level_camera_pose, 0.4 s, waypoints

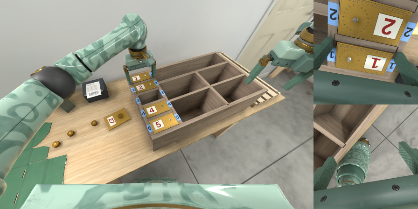R 372 262 275, -1 100 0, 98 1 -21, 110. L -72 368 418, 0 100 0, -92 0 -40, 109. Base. Head 0 54. Camera 545, 0 81 58, 100 0 0
R593565319499600500598501479110 L482592354500600500408500460109 B500500500 E500500

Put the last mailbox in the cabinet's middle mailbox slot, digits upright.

L482590355500600500408500460110
